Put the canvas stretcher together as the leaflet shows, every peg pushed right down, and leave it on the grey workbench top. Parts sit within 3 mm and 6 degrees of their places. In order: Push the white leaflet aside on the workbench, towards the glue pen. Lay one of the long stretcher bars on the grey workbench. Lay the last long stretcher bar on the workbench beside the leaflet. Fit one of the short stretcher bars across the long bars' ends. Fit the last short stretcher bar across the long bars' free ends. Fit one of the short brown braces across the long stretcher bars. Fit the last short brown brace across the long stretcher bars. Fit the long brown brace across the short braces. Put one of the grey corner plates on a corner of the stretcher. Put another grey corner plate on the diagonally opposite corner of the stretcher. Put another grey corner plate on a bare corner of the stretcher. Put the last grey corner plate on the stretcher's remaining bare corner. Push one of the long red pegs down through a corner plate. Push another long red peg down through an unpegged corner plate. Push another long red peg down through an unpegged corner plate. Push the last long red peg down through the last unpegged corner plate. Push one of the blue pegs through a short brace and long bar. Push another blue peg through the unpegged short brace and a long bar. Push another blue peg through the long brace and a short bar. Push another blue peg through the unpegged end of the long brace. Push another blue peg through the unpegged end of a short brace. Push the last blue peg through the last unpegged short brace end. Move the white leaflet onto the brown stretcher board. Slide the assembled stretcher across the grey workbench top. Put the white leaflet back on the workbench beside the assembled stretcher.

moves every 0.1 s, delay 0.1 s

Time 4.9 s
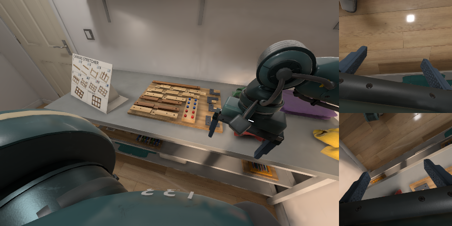C542 R544573292500600499417500556110e605529250 L416717303500600500417500556110e401588290 E534542

L508531457
L508530459
L508529459
L507525465
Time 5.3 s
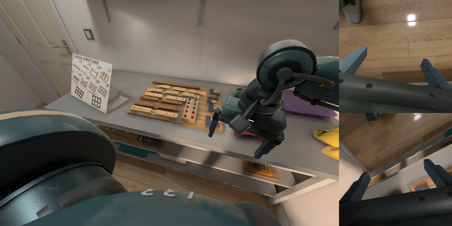C542 R544573292500600499417500556110e605529250 L419730285500600500417500556110e408600277 E534542

L506520472
L503512484
hold
hold
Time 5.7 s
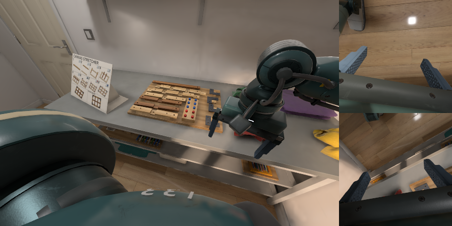C542 R544573292500600499417500556110e605529251 L421737275500600500417500556110e416607269 E534542

hold
L500500500
hold
B501502501
B502504503
B504507506
